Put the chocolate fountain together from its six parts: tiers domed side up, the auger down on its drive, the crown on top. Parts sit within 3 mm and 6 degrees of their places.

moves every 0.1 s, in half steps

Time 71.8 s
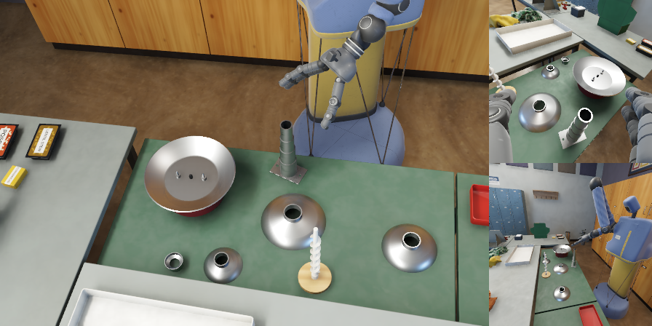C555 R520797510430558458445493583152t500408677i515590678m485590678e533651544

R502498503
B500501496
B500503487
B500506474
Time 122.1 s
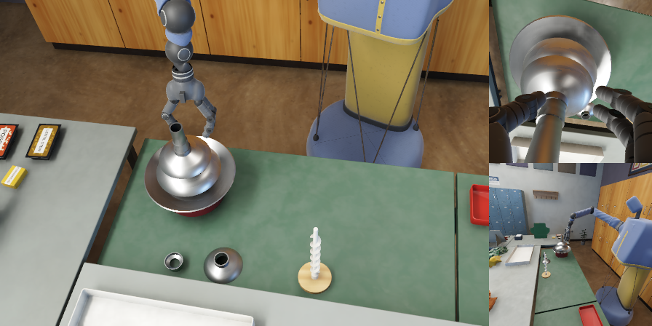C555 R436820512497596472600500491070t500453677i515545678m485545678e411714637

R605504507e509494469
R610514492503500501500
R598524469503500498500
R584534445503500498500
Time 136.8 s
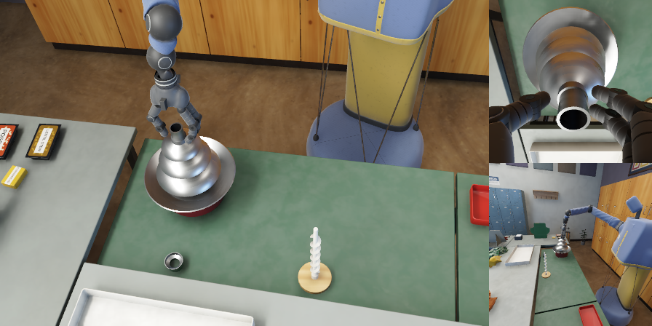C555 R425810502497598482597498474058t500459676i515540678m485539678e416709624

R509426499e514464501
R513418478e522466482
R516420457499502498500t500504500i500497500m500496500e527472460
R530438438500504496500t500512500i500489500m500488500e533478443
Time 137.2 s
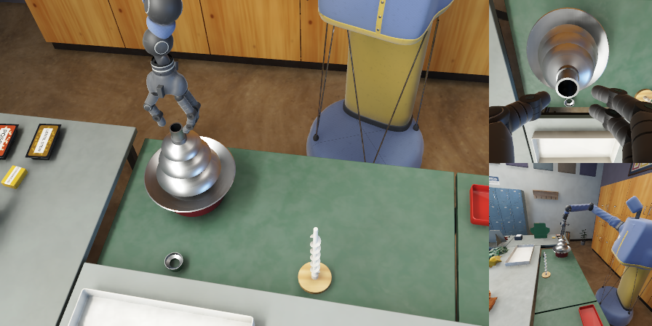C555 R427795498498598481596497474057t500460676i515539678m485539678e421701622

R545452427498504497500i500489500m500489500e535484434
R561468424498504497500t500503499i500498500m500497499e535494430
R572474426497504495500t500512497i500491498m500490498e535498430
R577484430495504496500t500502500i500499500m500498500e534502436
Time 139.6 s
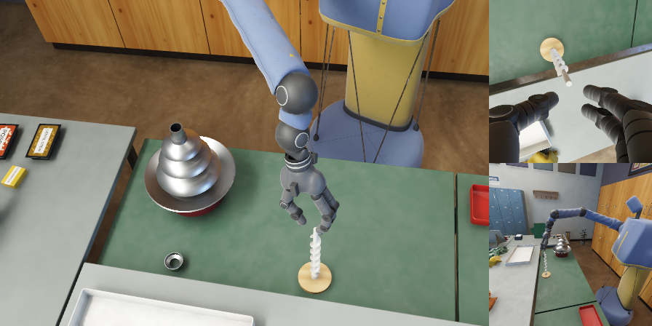C555 R517804417514594469587474458034t500471677i515527678m485527678e476717549

R506508499
hold
hold
hold
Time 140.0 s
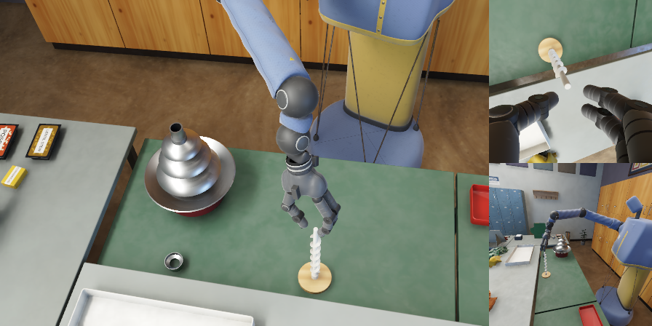C555 R518805416514594469586473458034t500471677i515527678m485527678e476718549

R503498501
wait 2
R502498503
R502500503
hold
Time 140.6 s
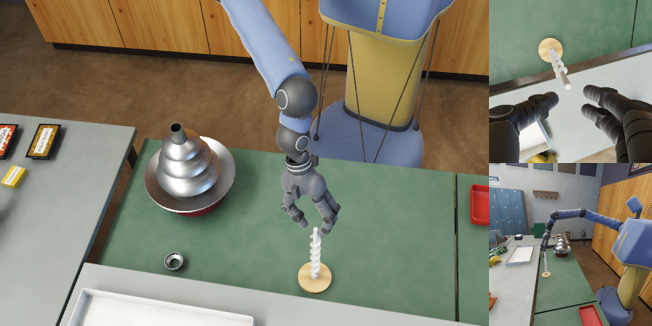C555 R517805416514594469586473458034t500471677i515527678m485527678e476718549

R503498501
hold
hold
R503506501t500502500i500499500m500499500
R503518501t500508498i500495499m500495499
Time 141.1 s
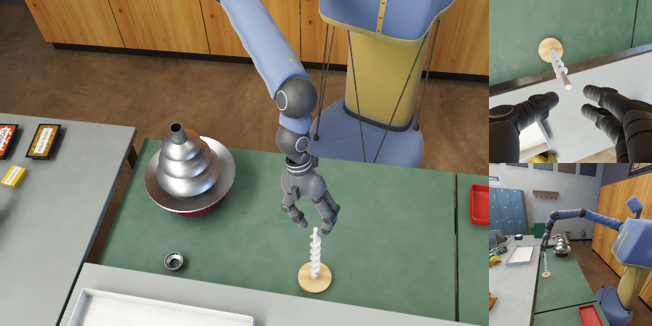C555 R517806416514594469586473458032t500472677i515527678m485527678e476719549

R503530501t500505500i500496500m500495500
R503536501t500504500i500496500m500496500e499526494
R503532501497500499500t500503501i500496501m500496501e499518494
R503522501i500496500m500496500e499518494
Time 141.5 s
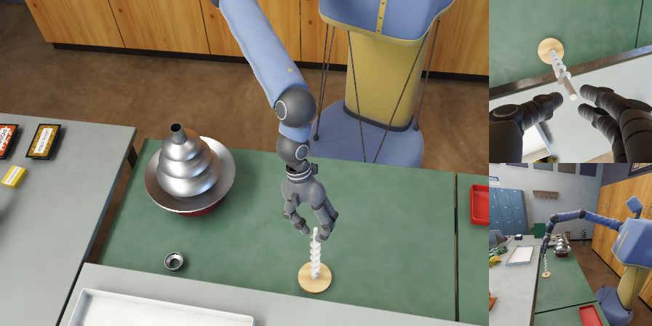C555 R517814416515594468586472458021t500478677i515522678m485521678e475722549

Rt500505498i500496499m500496499
R503500501500500500500t500501500i500498500m500499500
Rt500499500
Rt500503501i500496501m500496501
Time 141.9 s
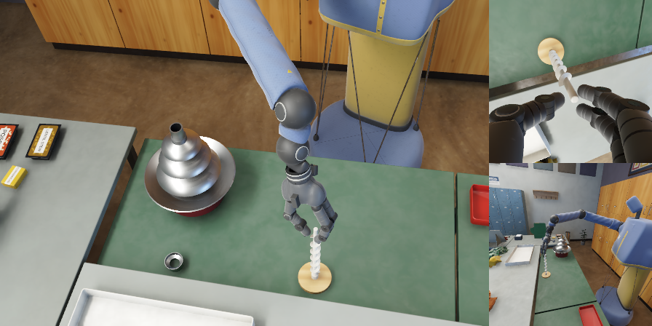C555 R517814416515594468586472458017t500480676i515519678m485520678e474723549

Rm500495500
Rt500504500i500495500m500494500
Rt500505500i500494500m500494500
Rt500505500i500494500m500495500
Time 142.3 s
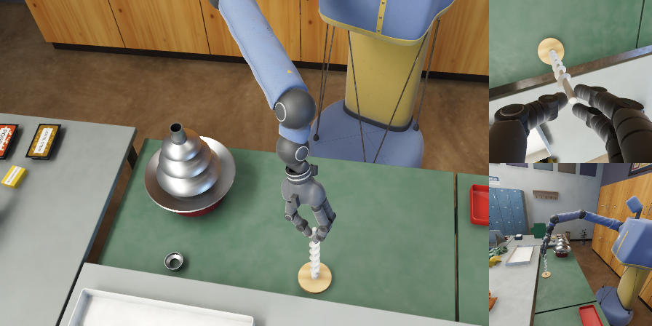C555 R517814416515594468586472458005t500485677i515514679m485513678e474723549

Rt500499500i500499500m500494500
Rt500505498i500495498m500496499
Rt500515493i500486494m500490495
Rt500525487i500479490m500483491
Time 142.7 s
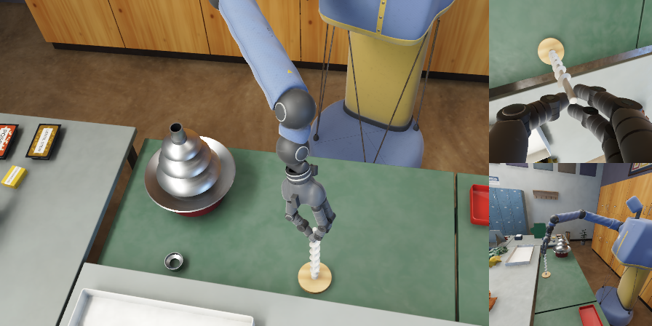C555 R517815416515594468586472458000t500488676i515513679m485504675e474723548

Rt500526486i500476489m500483491
Ri500475488
hold
Ri500474488
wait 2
R503484501
R500466504
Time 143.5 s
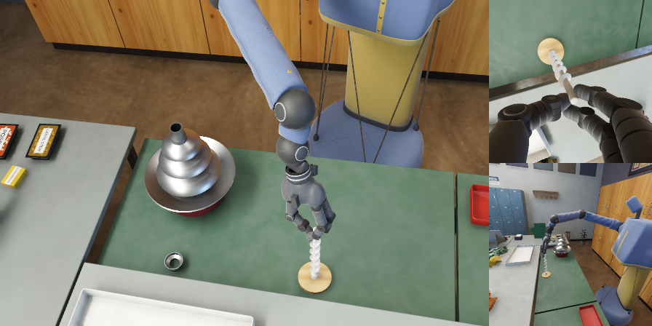C555 R517814416515594468586472458000t500490675i515513679m485500674e474723549

R488446514
R473434528
R456424540500504500500
R448424550e459456544
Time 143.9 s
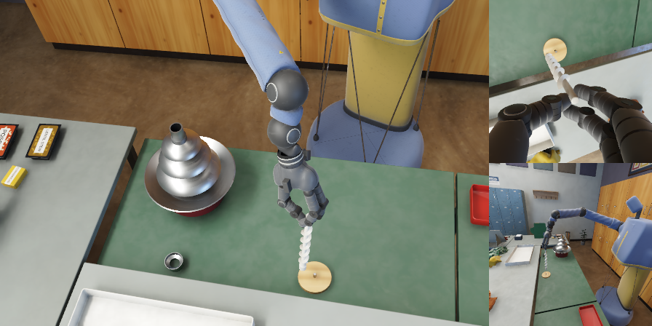C555 R512801421514594468586472457000t500490675i515513679m485500674e469716554

R440424555502504499500
R439426558502504499500
R439430558502506499500
R438430556502506499500
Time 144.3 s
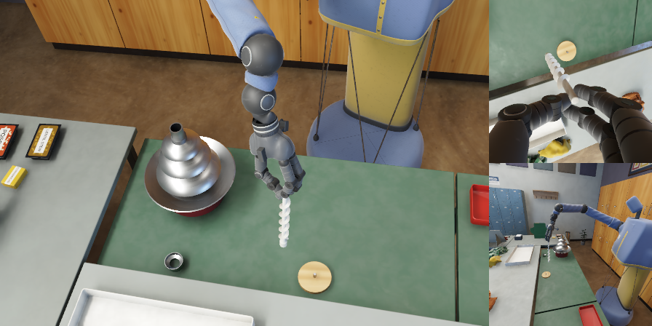C555 R498786433514593467584471454000t500490675i515513679m485500674e457707567

R438428556502506499500
R439426558502506499500t500523488i500473487e465462554
R442428558502504499500e469462554
R441426557502504499500
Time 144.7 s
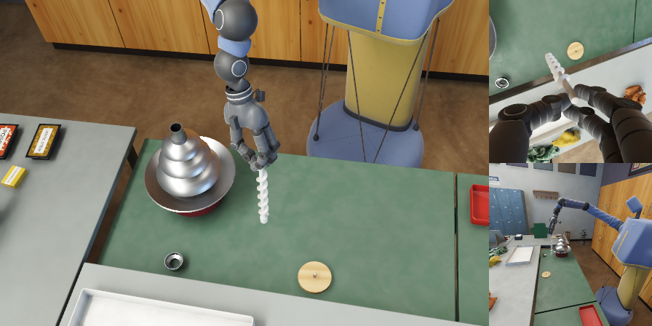C555 R484771445514593467582471451000t500490675i515513679m485500674e448698580

R439428558502506499500e478458557
R438430556502508499500e487446559
R438430560502506499500e482456560
R437434561500506500500e483458564
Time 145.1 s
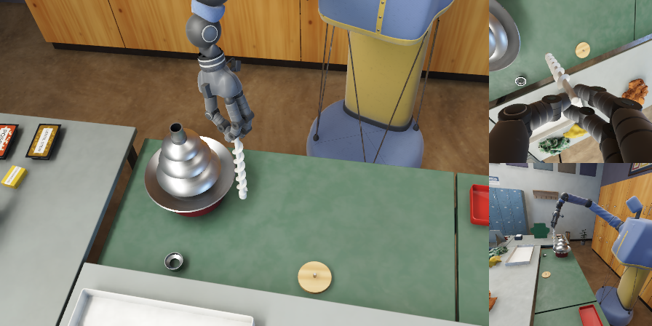C555 R470756457513593466579470447000t500490675i515513679m485500674e443688594

R433442563500506500500e486456567
R432444566502506499500e484466563
R431444567502506499500e482474560
R430448566502506499500e491464563
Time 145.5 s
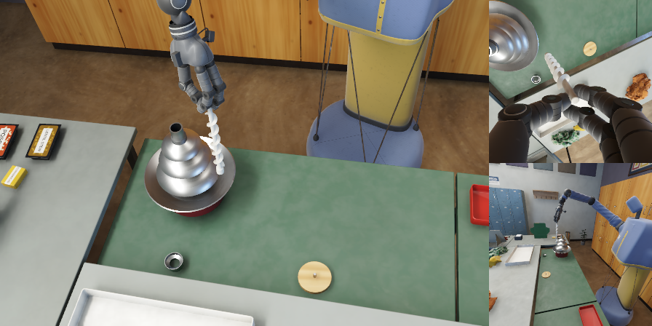C555 R455745471512593466576469443000t500490675i515513679m485500674e438680610

R431450567502506499500e494466564
R432450569500504500500e488478561
R430454570500504500500e485488556
R429454568502506499500i500472486
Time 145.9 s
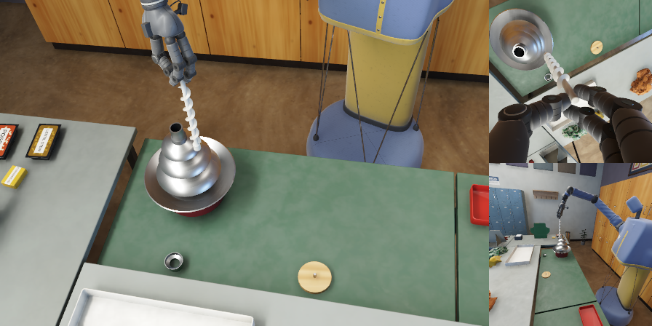C555 R439735485512593465574468441000t500490675i515513679m485500674e436674625

R431460564e498480548
R439468558501504502500e504474546
R457478545e502484534
R474492530e494500517
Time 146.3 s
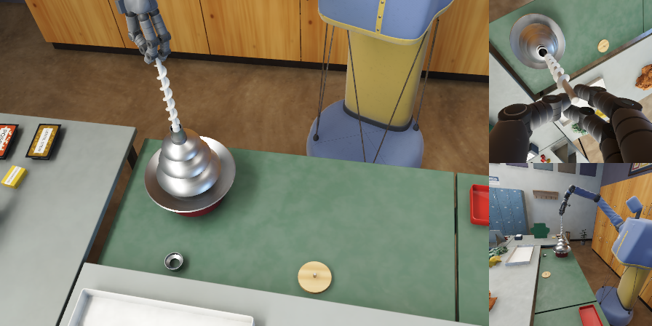C555 R426729498511593465572468439000t500490675i515513679m485500674e435670636

R486500515e494504506
R495500508
hold
hold
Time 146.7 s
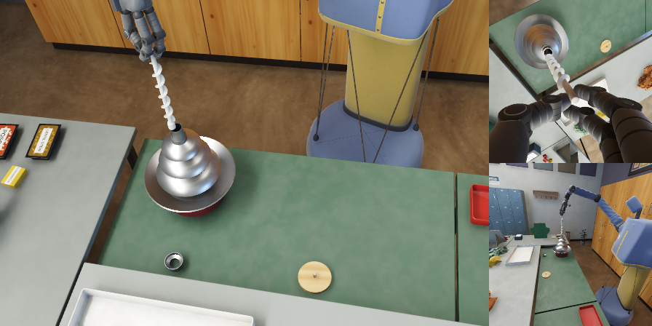C555 R423730500511593465572468438000t500490675i515513679m485500674e434670638

hold
hold
hold
R504496500
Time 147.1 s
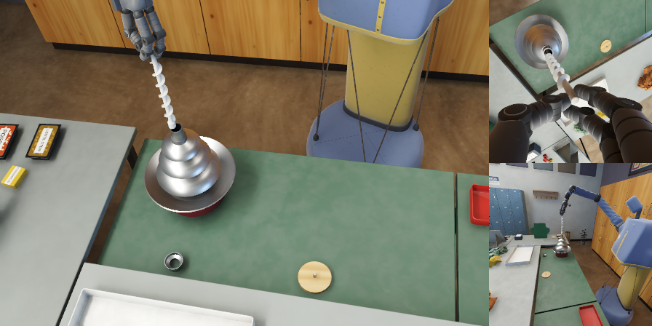C555 R423729500511593465572468438000t500490675i515513679m485500674e435670638

Rt500522489
R505496501
hold
hold
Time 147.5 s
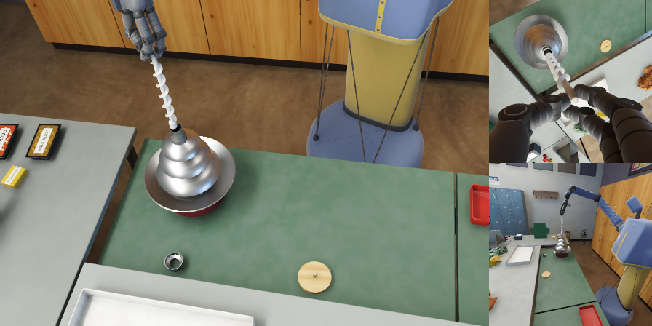C555 R423729500511593465572468438000t500490675i515513679m485500674e435670638

hold
R505500504501500497500i500471485
R505504504
R503506505501500497500
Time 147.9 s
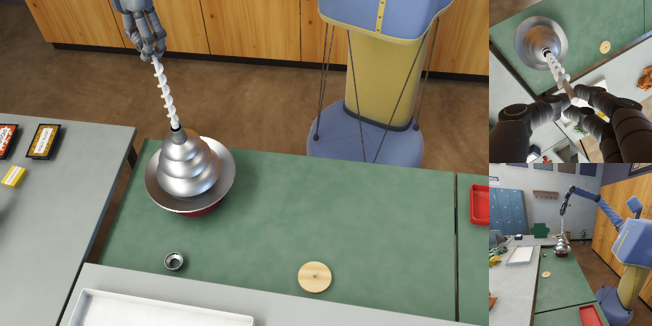C555 R424730500512593465572468438000t500490675i515513679m485500674e434671638

R504508502
R505508501
R504508500
R503508501
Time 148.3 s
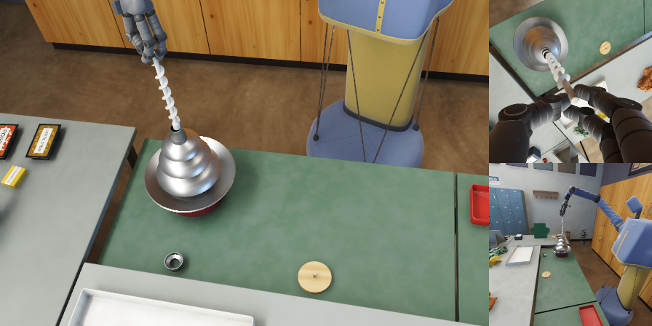C555 R424732500513593466572467438000t500490675i515513679m485500674e433672638

R502508503
R502508503
R503508501
R503508501
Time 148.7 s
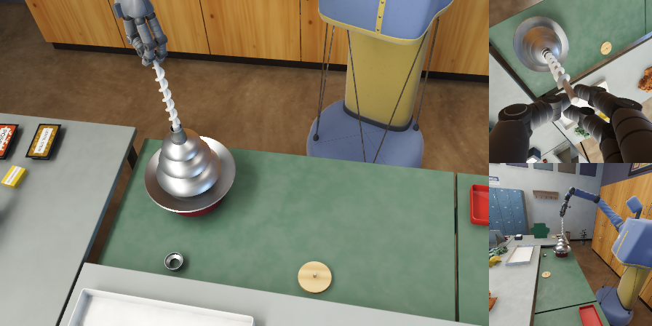C555 R423735501513593466571467438000t500490675i515513679m485500674e432673638

R503508501
R504508502
R504508502
R504508502
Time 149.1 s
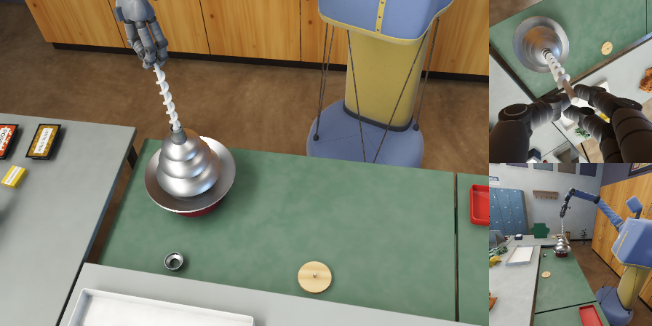C555 R423737501513593466571467438000t500490675i515513679m485500674e431675639

R504508500
R504508500
R504508502
R504504502
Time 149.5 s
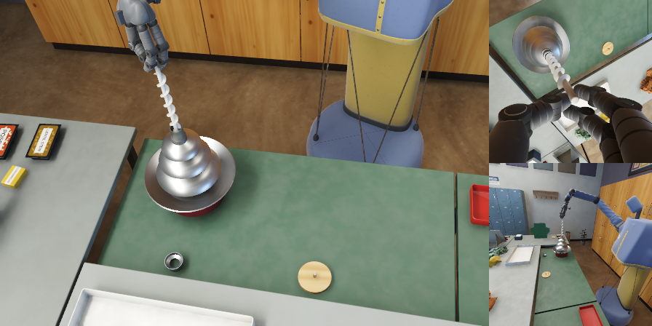C555 R423740501513593466572467438000t500490675i515513679m485500674e430676639

hold
hold
R504506500
R504520500
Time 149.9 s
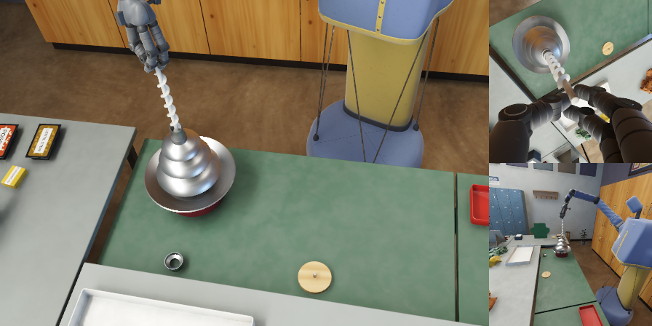C555 R423741500513593466572467438000t500490675i515513679m485500674e429677639

R504534500e488518500
R505544501e485522502
R507554503t500521489i500470484e479530503
R505568501e473538502
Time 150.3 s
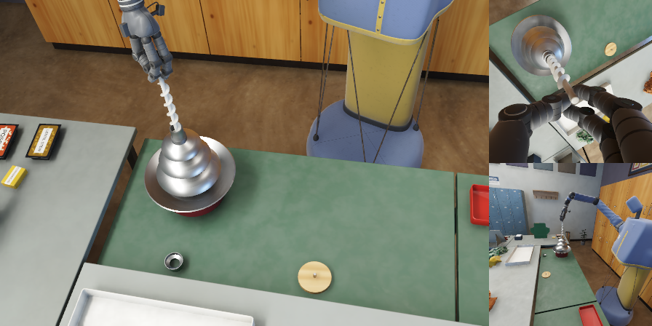C555 R424751500513593466572467438000t500490675i515513679m485500674e426681640

R504580502e471546501
R504588502500498500500e471550501
R505590501e473548498
R505588501e473548498
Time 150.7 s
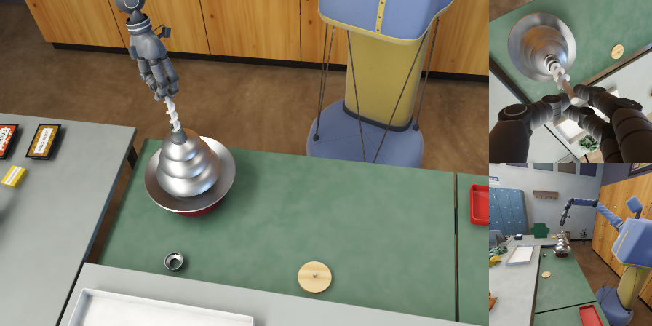C555 R424770500513593466572468439000t500490675i515513679m485500673e421689640

R504582502e476546498
R504574502e480542498
R505562501e484536496
R504546500e486530497
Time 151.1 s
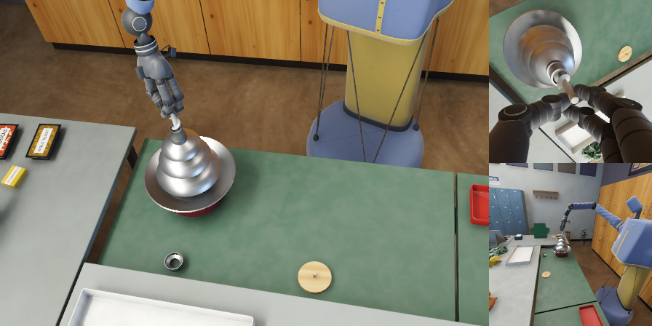C555 R424786500513593466572468439000t500490675i515513679m485500673e417697640

R503532501e489522497
R504518502
R504506502
R505500501500498500500
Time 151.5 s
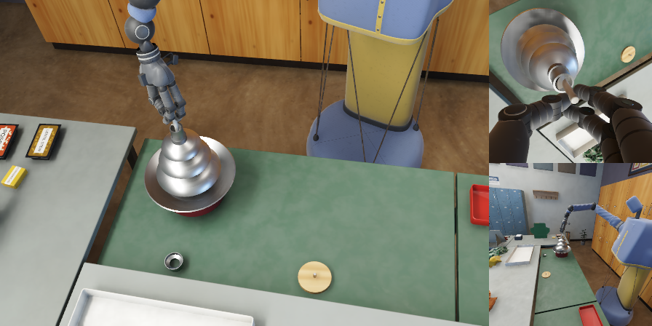C555 R424792501513593466572468439000t500490675i515513679m485499673e416700640

hold
hold
R503496501
R503500501
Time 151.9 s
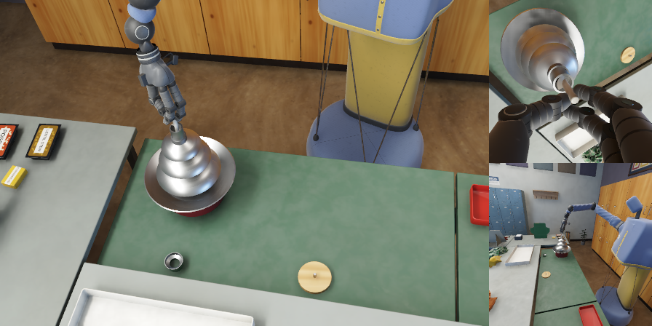C555 R424792500513593466573468439000t500490675i515513679m485499673e416700640

R503506501
R501508502
R501508502
R503508501
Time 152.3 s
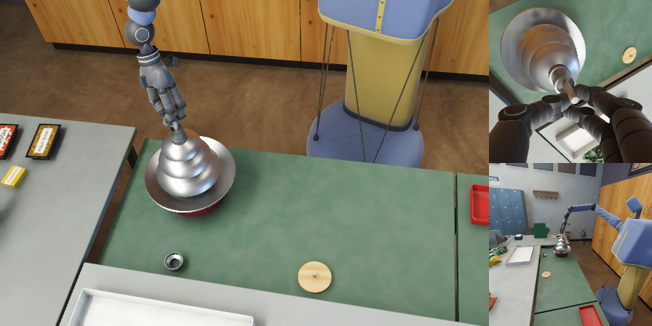C555 R424794500513593466573468439000t500490675i515513679m485499673e415701639

R504508500
R504508500
R503508501
R503508501
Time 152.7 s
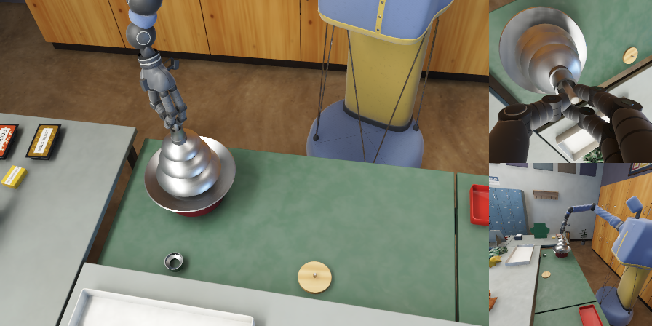C555 R424796500513593466573468439000t500490675i515513679m485499673e415702639

R503506501
hold
hold
R503498501500492500500t500521490i500469483
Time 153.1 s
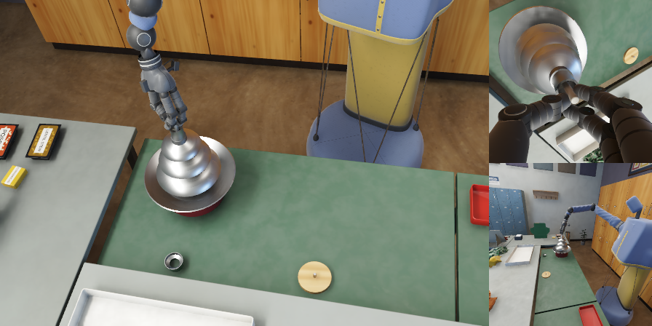C555 R424797500513593466573468439000t500490675i515513679m485499673e414703639

R503498501498484501500t500516493i500476488m500492496
R502498499498486501500t500505498i500492497m500497499
R503498501500494500500t500499500i500501500m500501500
Rt500498500i500502500m500502500
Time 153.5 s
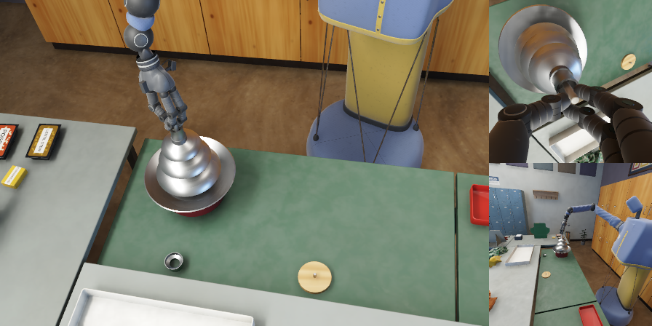C555 R424797500516593467578467446000t500489676i515515679m485500674e414703639

Rt500497500i500502500m500503500
Rt500496500i500503500m500504500
Rt500491500i500506499m500513502
Ri500504499m500514503
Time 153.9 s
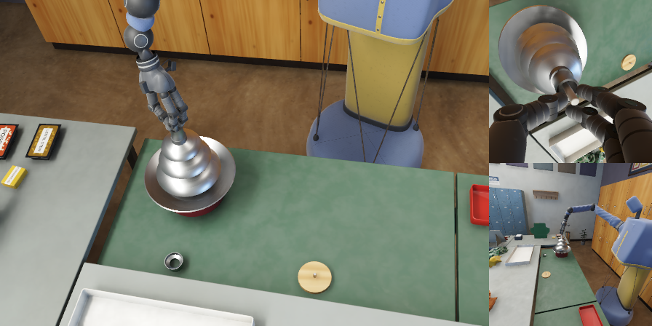C555 R424798500516593467577467446006t500483676i515519679m485506674e414703639

Rt500495501i500502499m500512503
Rt500496501m500508502
hold
Rt500496502
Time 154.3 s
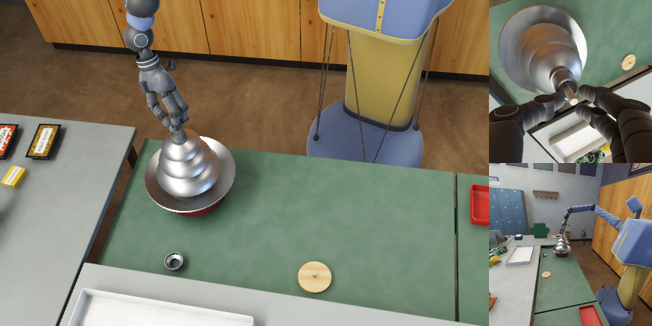C555 R424797500516593467577467446017t500480676i515520678m485519677e414703638

hold
Rt500496502
R504498500t500501500
R504494500t500497499i500504500m500505500
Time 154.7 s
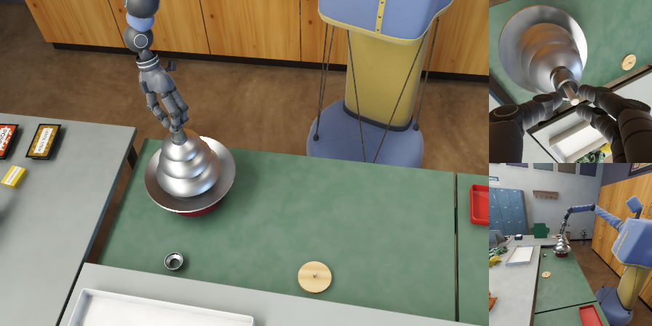C555 R424798500516593467577467446021t500477677i515520678m485519678e414703638

R504482500t500489499i500512500m500513500e505492497
R503470498t500480499i500520500m500521500
R502466485t500476500i500525500m500525501
R501472467501502502500t500482500i500519500m500519500
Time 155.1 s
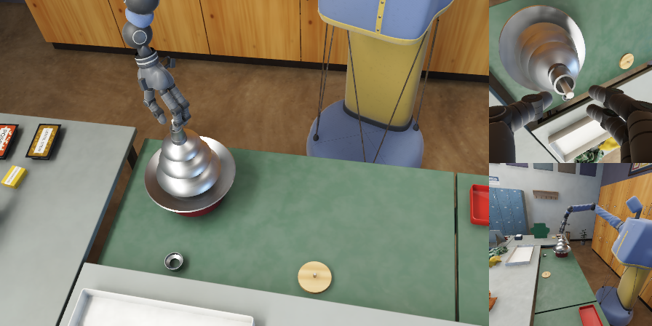C555 R424793499516593467577467446059t500458677i515539678m485539678e416700637

R499492440502506503500
R498512419504508507500
R497532409503512510500m500502500e534506393
R496542404503514512500
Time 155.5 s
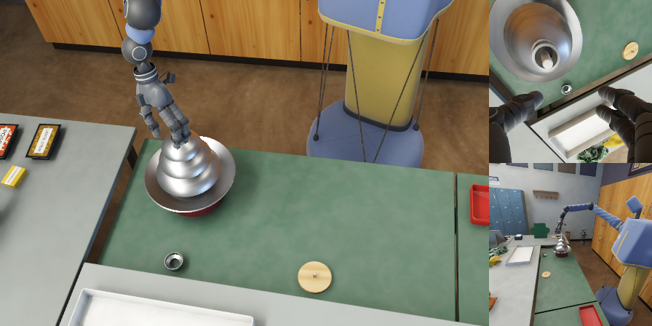C555 R422795483511594469575472441079t500449677i515550678m485550678e422699620

R498556410503516512500
R497566418504516514500
R495576426502518515500e540538399
R496582430501518518500e540546404
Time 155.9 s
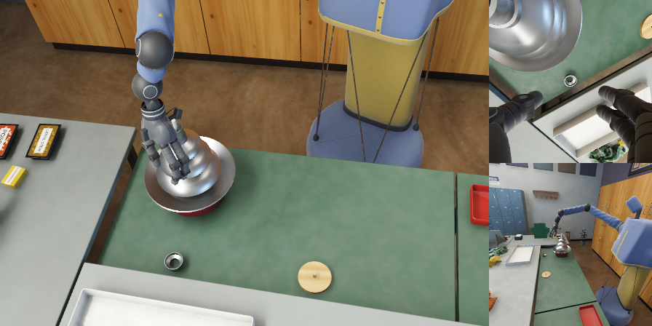C555 R420810465499596471570480431079t500449677i515550678m485550678e431705598

R497586437501518518500e532570409
R496590442501518518500e529584413
R493596446500520516500
R492596449500520516500
